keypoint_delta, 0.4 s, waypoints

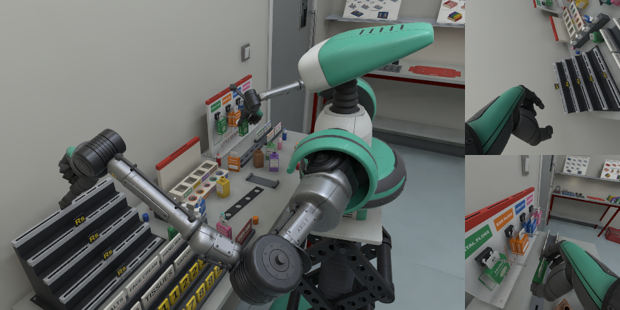R 28 661 1416, -41 87 27, 55 -1 84, 47, tips 16 16 125, 21 78 126, 4 78 126, -12 73 121, -27 74 109. L -353 425 582, -69 72 -4, 6 -1 -100, 24, tips 15 -20 124, 15 -74 126, 6 -43 74, -10 -40 66, -21 -39 59. Base. Camera 1675, -2 51 86, 100 3 0

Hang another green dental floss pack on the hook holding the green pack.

R481501505505499510488500485t501511499i500493499m500496499r500500500l500500500 L500500500501500496500500505t500500500i500500499m500499500r500500499l500500500 B500500500
